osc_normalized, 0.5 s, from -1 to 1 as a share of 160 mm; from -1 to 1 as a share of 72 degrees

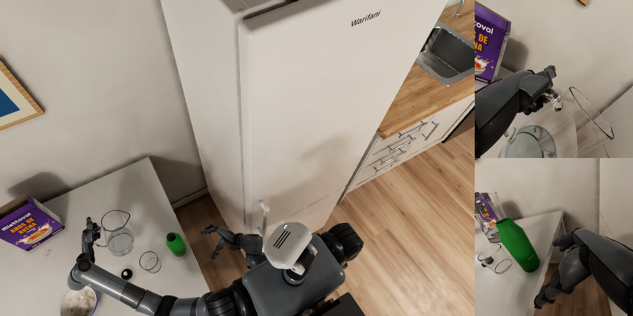R 387 167 849, 8 79 -60, 100 -10 1, 96, tips 17 -13 122, 29 106 123, 6 107 125, -18 107 121. L 614 519 976, 38 -84 -37, -92 -40 -3, 0, tips 57 -99 78, 25 -47 75, 6 -48 62, -14 -50 64. Camera -70 216 2217, 49 -23 -84, -47 -88 -4

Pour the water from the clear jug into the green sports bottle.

[-0.001, -0.001, 0.299, 0.000, 0.000, 0.000, -1.00, 0.000, 0.000, 0.000, 0.000, 0.000, 0.000, 0.000, 0.000, 0.000, 0.000, 0.000, 0.000, 0.000, 0.004, 0.299, 0.000, 0.000, 0.000, 1.00, 0.000, 0.000, 0.000, -0.001, 0.010, -0.010, 0.000, 0.000, -0.006, 0.000, 0.002, -0.006]
